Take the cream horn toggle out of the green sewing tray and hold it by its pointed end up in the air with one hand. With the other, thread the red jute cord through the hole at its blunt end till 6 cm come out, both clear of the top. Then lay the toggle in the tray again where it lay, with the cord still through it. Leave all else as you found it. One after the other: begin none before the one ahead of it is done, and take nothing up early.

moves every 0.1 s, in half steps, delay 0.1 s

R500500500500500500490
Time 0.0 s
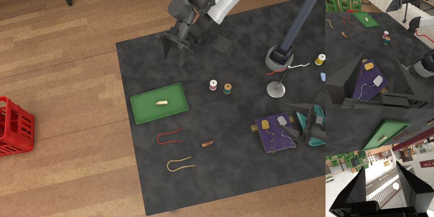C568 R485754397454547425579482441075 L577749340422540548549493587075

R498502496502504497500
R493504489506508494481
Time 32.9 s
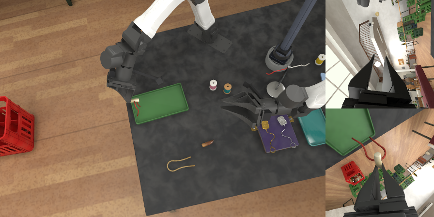C568 R443752358462576447517449416010 L526724340405477481491582443025

hold
hold
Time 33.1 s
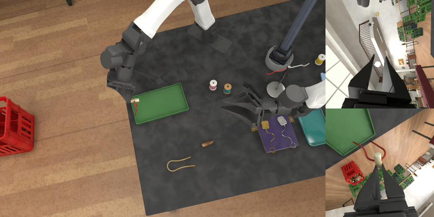C568 R443752358462576447517449416010 L526724340405477481491582443025

hold
hold
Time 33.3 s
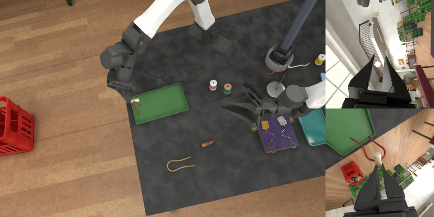C568 R443752358462576447517449416010 L526724340405477481491582443025

R505502503501500498500
R515506506504500500500
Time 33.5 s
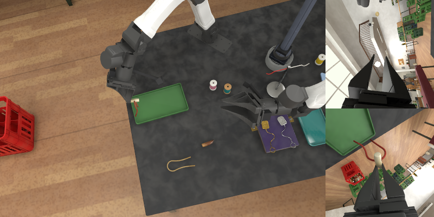C568 R443752358462576447517449416010 L526724340405477481491582443025

R530512512511500501500
R549514514518500501500
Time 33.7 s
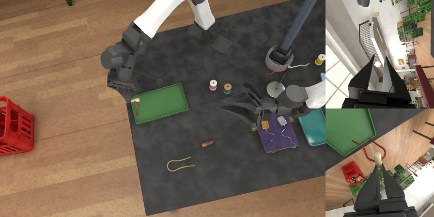C568 R444752359462576447517450415010 L526724340405477481491582443025

R565518516525500500500
R572524520530500503500
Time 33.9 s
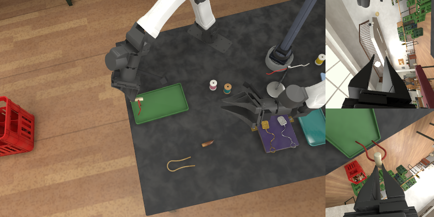C568 R448754360462579452517455412010 L526724340405477481491582443025

R572536523535500504500
R568546522537500503500
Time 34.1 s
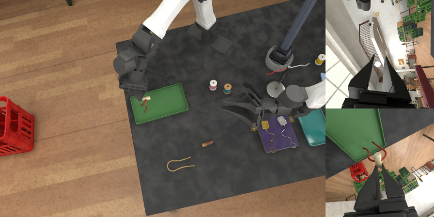C568 R455757362462583460518464408010 L526724340405477481491582443025

R554558519536500502500
R539564515531500502500
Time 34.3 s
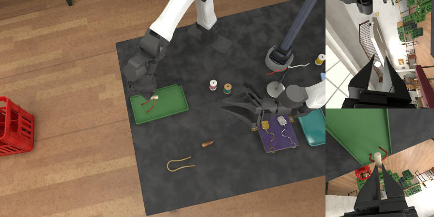C568 R462761364461587471518476405010 L526724340405477481491582443025

R524568511522500501500
R514562508516500500500
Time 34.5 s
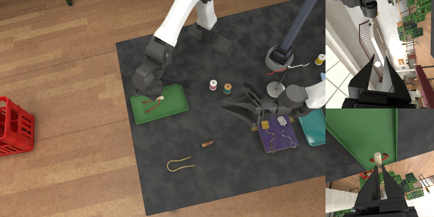C568 R466767365460589480518487403010 L526724340405477481491582443025

R504550505
R499540502504500500500
